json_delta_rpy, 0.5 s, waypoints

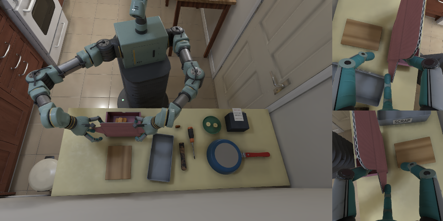R 470 -368 183, 14 51 -85, 55 -75 -36, 68, tips 0 -42 147, 36 21 147, -36 21 147. L 533 -167 182, -17 -49 -85, -88 -31 36, 68, tips 0 42 146, 36 -21 146, -36 -21 146. Base. Camera 805 -213 1079, -35 22 -91, 34 94 10

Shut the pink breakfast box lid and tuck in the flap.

{"right": {"position": {"x": -2.7, "y": -1.9, "z": -3.2}, "rotation": {"roll": -0.2, "pitch": 6.7, "yaw": -15.0}, "thumb": {"thumb_x": 0.0, "thumb_y": -0.1, "thumb_z": 0.0}, "index": {"index_x": 0.2, "index_y": 0.3, "index_z": 0.0}, "middle": {"middle_x": -0.5, "middle_y": -0.4, "middle_z": -1.0}}, "left": {"position": {"x": -1.0, "y": 3.1, "z": -2.9}, "rotation": {"roll": 3.9, "pitch": 5.3, "yaw": 14.8}, "thumb": {"thumb_x": 0.0, "thumb_y": 0.1, "thumb_z": 0.0}, "index": {"index_x": 0.0, "index_y": -0.1, "index_z": -0.1}, "middle": {"middle_x": -0.1, "middle_y": -0.1, "middle_z": -0.1}}, "base": {"forward": 0.0, "left": -0.1, "turn_left": 0.0}}
